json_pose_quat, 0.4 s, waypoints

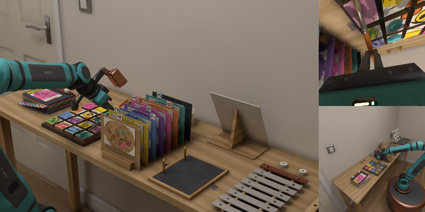R 499 -20 87, 60 -22 -77, 34 94 0, 12. Camera -798 -1003 817, 79 47 -40, 51 -86 0
{"arm": {"position": [0.499, -0.020, 0.087], "rotation": [0.333, 0.165, 0.927, -0.057], "gripper": 0.012}}

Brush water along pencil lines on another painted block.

{"arm": {"position": [0.516, -0.031, 0.107], "rotation": [0.345, 0.192, 0.916, -0.072], "gripper": 0.000}}
